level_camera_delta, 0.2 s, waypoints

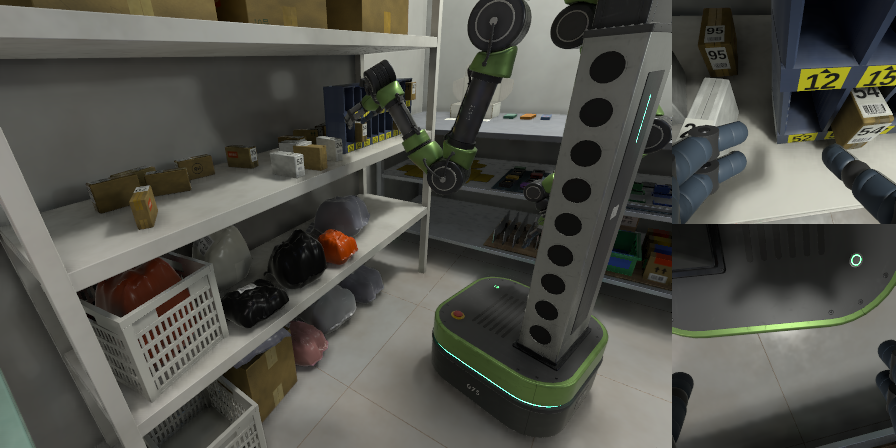R 759 668 1124, 0 100 0, -61 0 79, 126, tips 0 -75 146, 12 74 147, -12 74 147. L 64 171 1239, -51 64 57, 75 2 66, 52, tips 0 36 145, 12 -34 146, -12 -34 146. Base. Camera 1114, -2 41 91, 100 6 0

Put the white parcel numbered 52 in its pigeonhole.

R500500500500500500500 L452498437502499502501t500500500i500500500m500500500 B500500499
